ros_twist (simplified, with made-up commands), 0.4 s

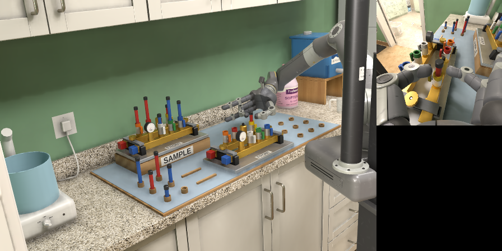R 530 180 1016, -62 72 -31, 75 66 1, 26, tips 0 -25 158, 30 115 165, 0 24 160, -30 115 165. Camera -887 789 1502, 92 -23 -31, -27 -96 -9

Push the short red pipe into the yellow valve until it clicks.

twist: {linear: {x: 0.000, y: -0.001, z: 0.037}, angular: {x: -0.02, y: -0.02, z: -0.02}}
gripper: {position: 0.027}
thumb: {thumb_x: 0.000, thumb_y: 0.000, thumb_z: 0.000}
index: {index_x: 0.000, index_y: 0.015, index_z: -0.012}
middle: {middle_x: 0.000, middle_y: 0.000, middle_z: 0.000}
ring: {ring_x: 0.000, ring_y: 0.015, ring_z: -0.011}
